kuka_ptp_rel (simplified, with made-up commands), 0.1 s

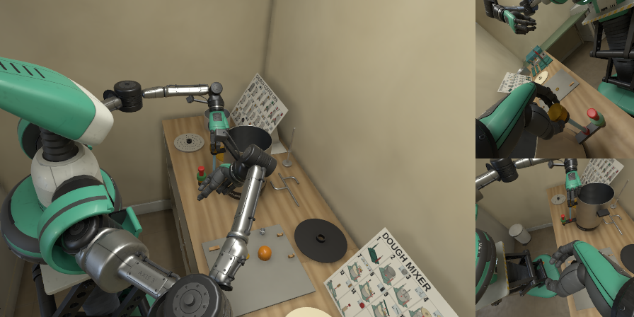R joints 118 72 -98 115 137 -84 14, 309 -170 412, -68 17 -71, 58 72 -38, 29, tips 15 25 124, 24 69 125, 6 69 125, -10 40 66, -21 39 60. L joints 88 34 -88 52 134 -92 -96, 536 168 257, -7 -17 -98, 39 90 -18, 31, tips 16 -24 124, 23 -70 125, 6 -69 125, -10 -43 56, -22 -42 51. Torso joints 324. Base. Camera 34 -704 1034, 45 63 -64, 84 -54 6

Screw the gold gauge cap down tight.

R: PTP_REL {A1 0.03, A2 -0.03, A3 0.02, A4 0.05, A5 0.00, A6 0.03, A7 0.08}
R: GRIP(29.6)
L: PTP_REL {A1 0.10, A2 -1.64, A3 0.03, A4 -2.45, A5 -0.63, A6 -2.07, A7 -2.26}
L: GRIP(15.4)
L: SET_middle({middle_x 0.0, middle_y 1.4, middle_z 0.0})
